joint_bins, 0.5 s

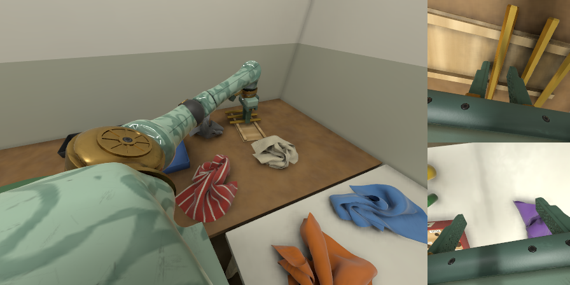R joints 123 94 -69 141 -121 149 173, 302 -360 182, 0 1 -100, 0 100 1, 110. L joints 75 52 -30 62 105 -131 26, 602 525 32, 7 -2 -100, 29 96 0, 28. Torso joints 175. Base. Head 62 42. Camera 183 74 412, 35 66 -67, 88 -47 0

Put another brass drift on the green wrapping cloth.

128 128 128 128 128 128 128 255 126 127 128 126 124 132 124 59 128 128 128 128 128 128
